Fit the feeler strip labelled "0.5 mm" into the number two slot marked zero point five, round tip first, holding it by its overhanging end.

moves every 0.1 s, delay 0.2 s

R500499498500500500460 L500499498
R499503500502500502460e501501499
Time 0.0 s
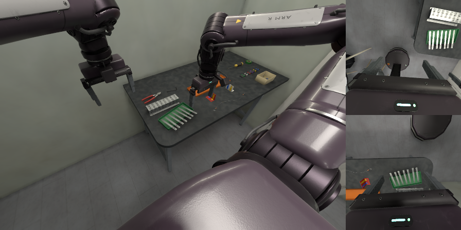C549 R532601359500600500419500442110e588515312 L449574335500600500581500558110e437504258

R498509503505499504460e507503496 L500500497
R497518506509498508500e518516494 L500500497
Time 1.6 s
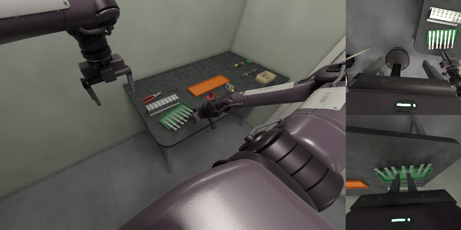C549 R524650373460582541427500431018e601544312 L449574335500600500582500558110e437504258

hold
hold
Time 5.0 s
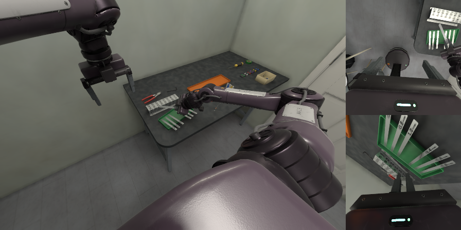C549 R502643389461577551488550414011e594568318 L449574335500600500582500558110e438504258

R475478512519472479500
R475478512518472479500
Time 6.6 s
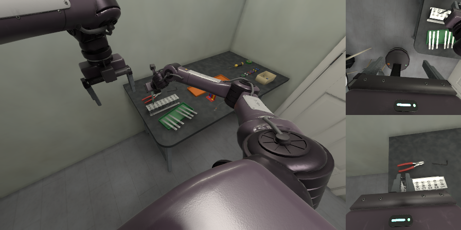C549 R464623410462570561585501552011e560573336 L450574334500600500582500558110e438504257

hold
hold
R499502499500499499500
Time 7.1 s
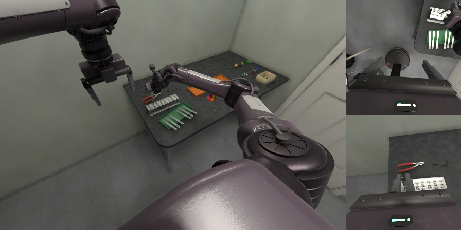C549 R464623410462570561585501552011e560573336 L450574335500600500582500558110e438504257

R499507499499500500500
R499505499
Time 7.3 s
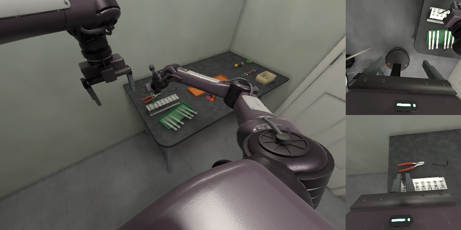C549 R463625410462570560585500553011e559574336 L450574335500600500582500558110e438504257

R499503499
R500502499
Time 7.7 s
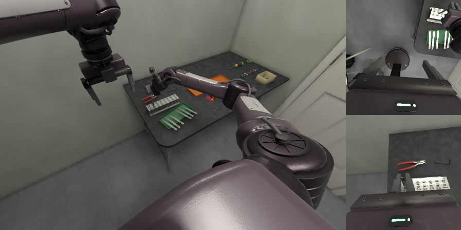C549 R463628411462571559585500553011e559575336 L450574335500600500582500558110e438504257

R499500500
R499500501
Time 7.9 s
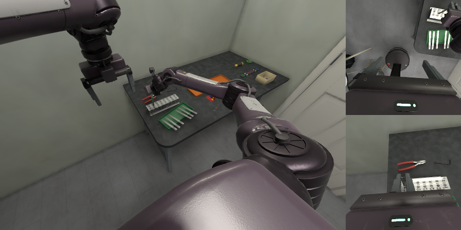C549 R463628411462571560585500553011e559575336 L450574335500600500582500558110e438504257

R499500501
R498499500
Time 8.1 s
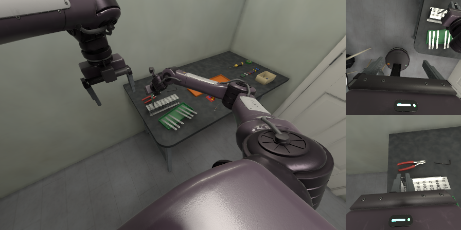C549 R462628411462571559585500553011e558575336 L450574335500600500582500558110e438504258

R498498500501500500500
hold
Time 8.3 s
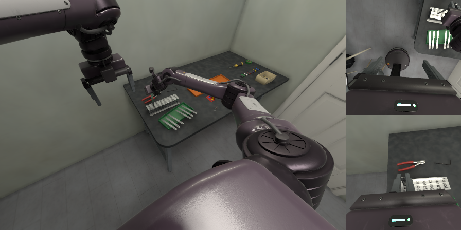C549 R462629412463571559585500553011e558575336 L450574335500600500582500558110e438504258

R499498500
hold
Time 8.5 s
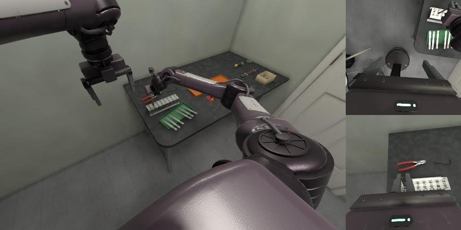C549 R462629412463572559585500553011e557575336 L450574335500600500582500558110e438504258

hold
R500501499
R500504497
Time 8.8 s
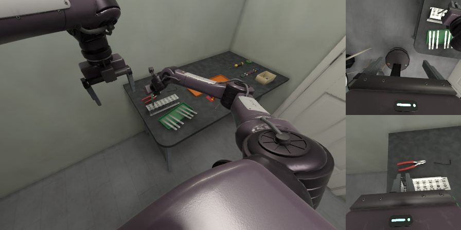C549 R462629412463572559585500553011e557575337 L450574335500600500581500558110e438504258

R501508497
R501511497
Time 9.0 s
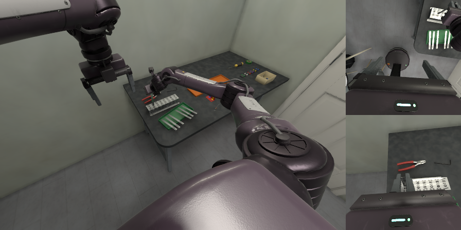C549 R462629412463572559585500553011e557575337 L450574335500600500582500558110e438504258

R501512497
R500512497
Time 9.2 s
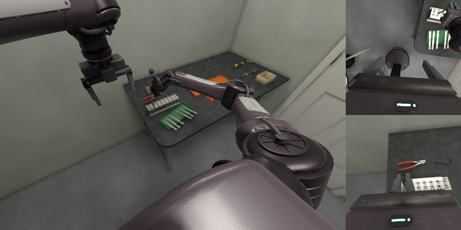C549 R462631411463571560585500553011e558576336 L450574335500600500582500558110e438504258

R500510498
R500508498
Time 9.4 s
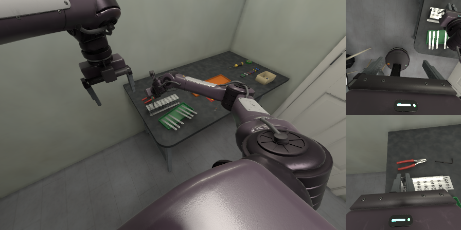C549 R463634411463571560585500553011e558577336 L450574335500600500582500558110e438504257

R500505498
R500503498
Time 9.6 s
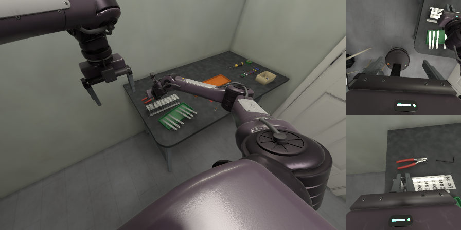C549 R463637411463571560585500553011e558578335 L450574335500600500582500558110e438504257

hold
hold
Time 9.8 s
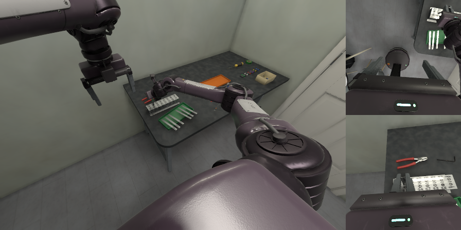C549 R463638411463571560585500553011e558578335 L450574334500600500582500558110e438504257

R500500498500500500513
hold
hold
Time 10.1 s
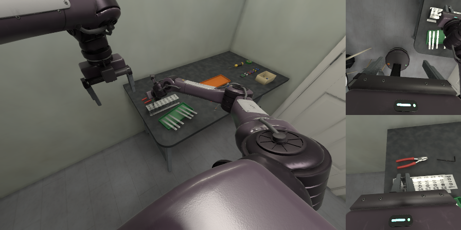C549 R462638411463571560585500553011e557578335 L450574335500600500582500558110e438504258

hold
hold
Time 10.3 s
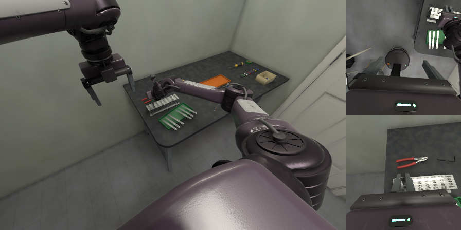C549 R463638411463571560585500553015e557578335 L450574335500600500582500558110e438504258

hold
R502495496500500500540
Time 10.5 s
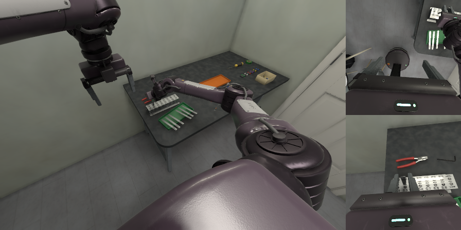C549 R463639411463571560585500553024e557578335 L450574335500600500582500558110e438504258

R504490493500500500540
R508483486500500500538
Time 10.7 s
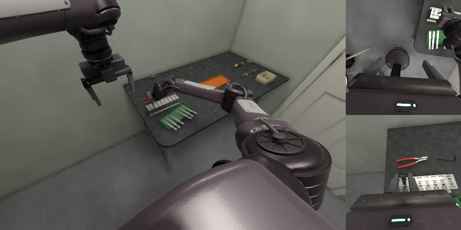C549 R463639411463571560585500553024e558578335 L450574334500600500582500558110e438504257

R513474477
R516468472e522485498
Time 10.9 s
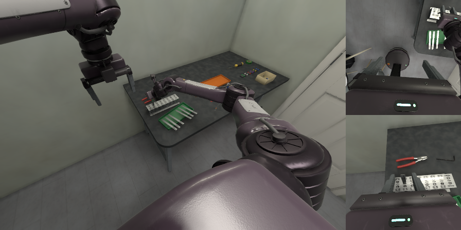C549 R463637410463571560585500553053e559578335 L450574334500600500582500558110e438504257

R517466472
R514472476
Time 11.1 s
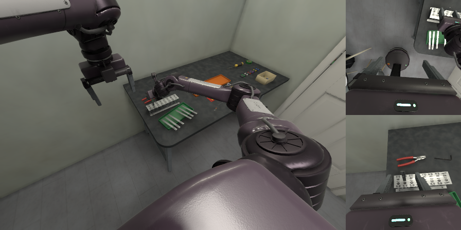C549 R466632405463571560585500553064e564576334 L450574334500600500582500558110e438504257

R509480483
R505488490
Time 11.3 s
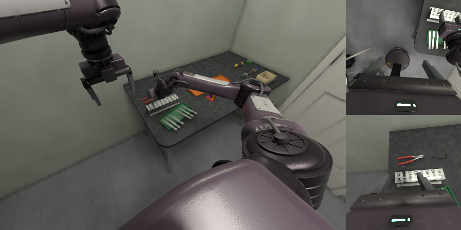C549 R470624399462571560585500553077e569572334 L450573334500600500582500558110e438504258

hold
hold
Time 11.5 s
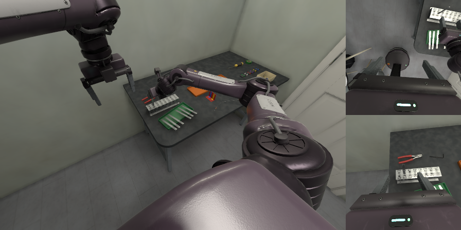C549 R472620396462571560585500553077e572570333 L449573335500600500582500558110e438504258

hold
hold
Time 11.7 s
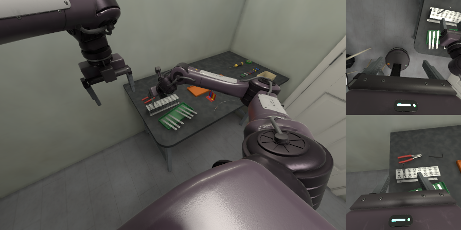C549 R473619395463571560585500553077e573569333 L449574335500600500582500558110e438504258

hold
hold
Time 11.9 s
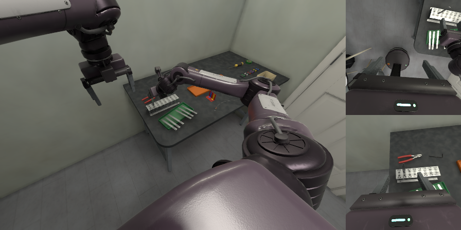C549 R473619395463571560585500553077e573569333 L450574335500600500582500558110e438504258

hold
hold
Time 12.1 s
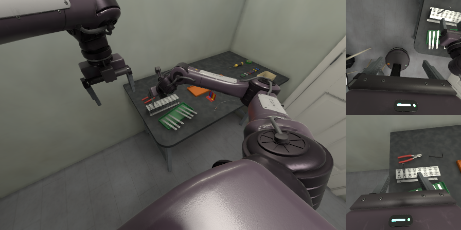C549 R473619395463571560585500553077e573569333 L450574335500600500582500558110e438504258

hold
hold
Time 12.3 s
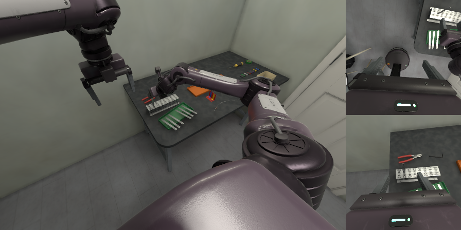C549 R473619395463571560585500553077e573569333 L449574335500600500582500558110e438504258

hold
hold
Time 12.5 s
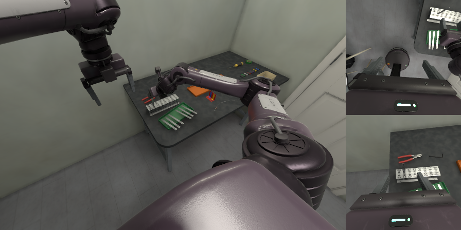C549 R473619395463571560585500553077e573569333 L449574335500600500582500558110e438504258

done
